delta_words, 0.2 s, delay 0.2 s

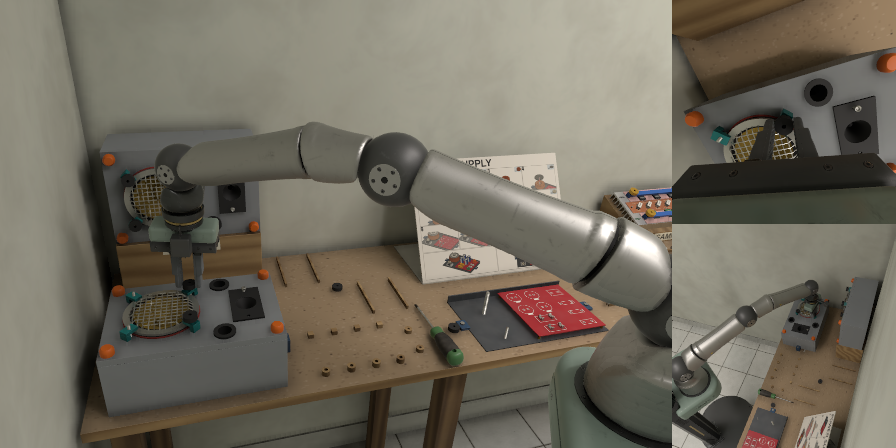R -252 514 774, -4 100 4, 100 3 7, 24. Base. Camera 670, 2 45 89, 100 -4 0

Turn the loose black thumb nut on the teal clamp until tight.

R right 0 tipnear 3 cw 50 tipleft 2 close 23 B500500500
